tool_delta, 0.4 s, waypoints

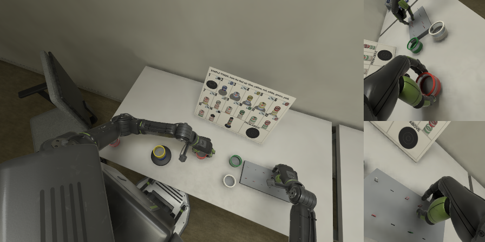R 450 836 109, 0 100 1, 37 -1 93, 11, tips 15 28 124, 15 66 125, 7 43 74, -10 40 66, -21 39 59. L 103 835 217, -1 100 0, -98 -1 21, 54, tips 15 -10 124, 24 -78 125, 7 -79 126, -9 -40 66, -22 -39 59. Base. Camera 877, 0 90 44, 100 0 0

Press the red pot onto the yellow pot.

R499500500501500500499t500501500i500500500m500500500r500500499l499500500 L509536425501500523481t503457488i498524494m499523492r500500495l501499496 B500500500
